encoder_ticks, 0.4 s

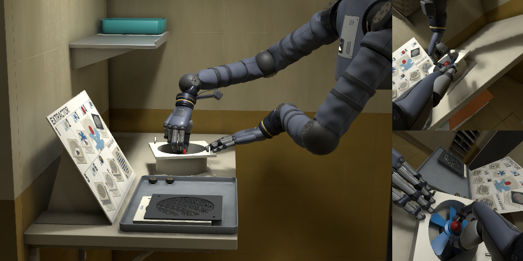R joints 45 43 -58 79 84 -54 -45, 565 -202 65, 0 -1 -100, 43 90 -1, 38, tips 15 21 124, 23 73 125, 6 73 125, -10 40 66, -22 39 60. L joints 33 5 -89 96 -14 -73 80, 392 -156 37, 19 -16 -97, -93 30 -23, 30, tips 56 -104 74, 26 -143 97, 4 -154 102, -18 -144 97, -40 -123 85. Torso joints 780. Camera 710 1783 563, -9 -97 -21, -100 9 1
2563,2532,1389,2949,3004,1430,1539,38,15,21,124,23,73,125,6,73,125,-10,40,66,-22,39,60,2428,2100,1040,3145,1889,1214,2956,30,56,-104,74,26,-143,97,4,-154,102,-18,-144,97,-40,-123,85,780

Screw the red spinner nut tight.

2662,2404,1377,2688,3148,1145,1015,37,15,21,124,23,73,125,6,73,125,-10,40,66,-21,39,60,2429,2100,1047,3134,1929,1219,2944,15,56,-104,75,27,-143,97,4,-142,113,-17,-133,107,-40,-123,85,779
